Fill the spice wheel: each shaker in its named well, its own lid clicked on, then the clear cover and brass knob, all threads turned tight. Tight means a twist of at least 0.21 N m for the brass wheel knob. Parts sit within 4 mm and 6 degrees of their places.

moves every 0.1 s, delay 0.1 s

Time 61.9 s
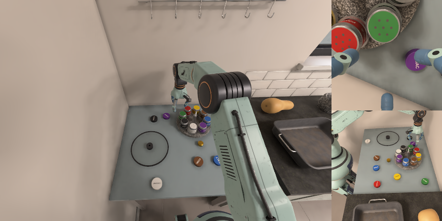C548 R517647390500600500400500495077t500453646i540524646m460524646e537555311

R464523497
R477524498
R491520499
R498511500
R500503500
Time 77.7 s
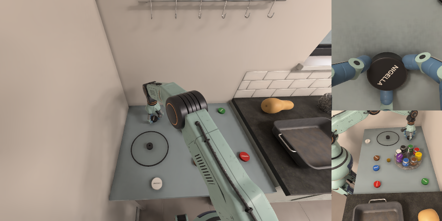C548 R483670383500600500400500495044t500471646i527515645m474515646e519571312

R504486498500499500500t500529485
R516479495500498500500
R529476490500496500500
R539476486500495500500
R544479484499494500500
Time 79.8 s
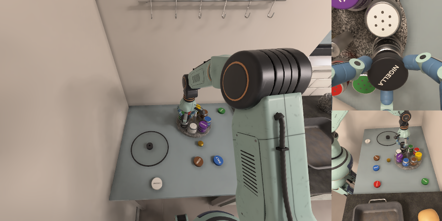C548 R533648365500600500404500471043t500472645i527515645m474515646e546534297

R500514500500499500500
R500515499
R500514500
R500513500
R500515500
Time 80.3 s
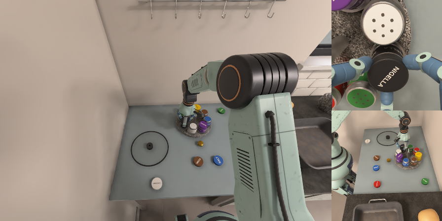C548 R533653366500600500405500470043t500472645i527515645m475515645e546536300

R500515499
R500513499i463479478m535479477
R500504499
R500496499
R500495500
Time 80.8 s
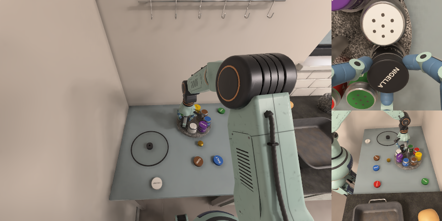C548 R533653365500600500405500470043t500472645i527515645m474515645e546536299

hold
hold
hold
R500501500t500522491i470483484m528484485
R500502500t500508498i489494497m510494497
Rt500499500i501501500m499500500
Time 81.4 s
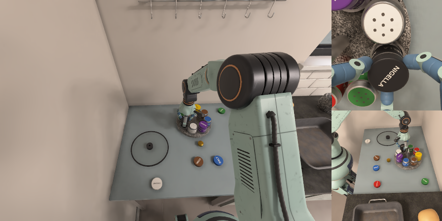C548 R533653365500600500405500470044t500472645i528515645m474515645e546536299

R500499500500499500500t500497500i502502500m498501500
R500492499t500496500i504502500m497502500
R500484499t500485500i512507500m487507500
R503478495t500485501
R508477490t500490501i507505501m491505501
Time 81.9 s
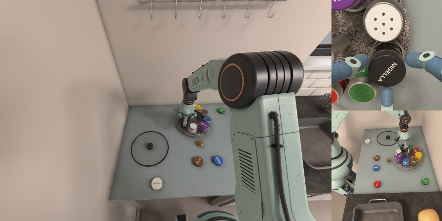C548 R533648365500600500405500469065t500460646i536520646m465520646e547533295

R516484479
R523494469t500499500
R527502464
R529508462
R529511460
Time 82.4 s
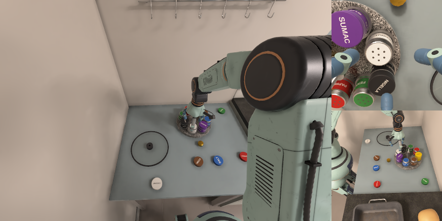C548 R544644350500600500405500469078t500453646i540524647m459524647e553523284

R529512461
R529511461
R529511461
R529512461
R530512461
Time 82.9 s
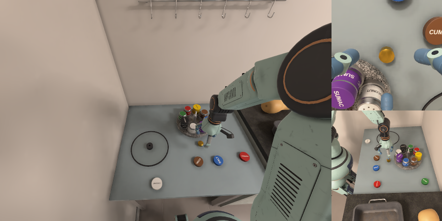C548 R561650329499600500405499469078t500453646i540523647m459524647e559518275

R528513463
R525515467
R518514476
R510512486
R504508494
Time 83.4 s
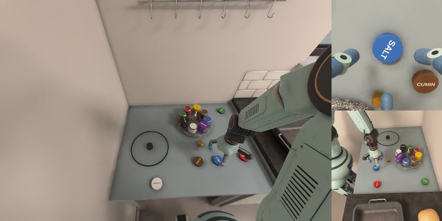C548 R573657312499600500405499469078t500453646i540523647m459524647e564517274

R501503499
hold
hold
R500514501t500512500i490494500m510494500
R500527501
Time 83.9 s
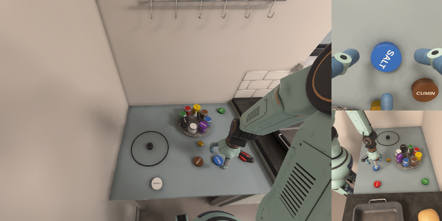C548 R574659311500600500405500469077t500454646i540523647m460524647e565519277

R500527501t500512500i489494499m511494499
R500519501t500511500i490494499m511494499
R500510500t500508498i489494497m510494497
Rt500518493i477486490m523486490
Rt500528486i465480479m534480479
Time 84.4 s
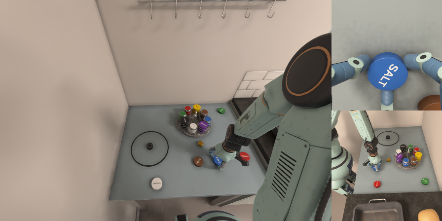C548 R574669311500600500405500469046t500470646i527516646m473516646e566524285

R500501500t500530485i463479476m537479476
R500499500m536480477
R500492500
R500483501500499500500i464478476
R500471507500498500500t500528486
